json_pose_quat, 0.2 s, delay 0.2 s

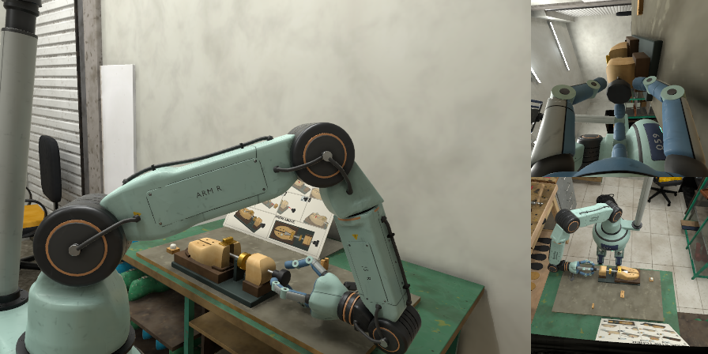R 363 -89 81, 0 100 0, -55 0 -84, 44, tips 0 -30 147, 26 15 147, -25 15 146. Base. Camera -269 -555 465, 75 64 -20, 66 -75 5
{"arm": {"position": [0.363, -0.089, 0.081], "rotation": [0.678, -0.677, 0.201, 0.205], "gripper": 0.044, "thumb": [0.000, -0.030, 0.147], "index": [0.026, 0.015, 0.147], "middle": [-0.025, 0.015, 0.146]}, "base": [0.000, 0.000, 0.000]}

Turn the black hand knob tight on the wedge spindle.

{"arm": {"position": [0.364, -0.090, 0.080], "rotation": [0.705, -0.698, -0.091, -0.086], "gripper": 0.043, "middle": [-0.026, 0.015, 0.146]}}
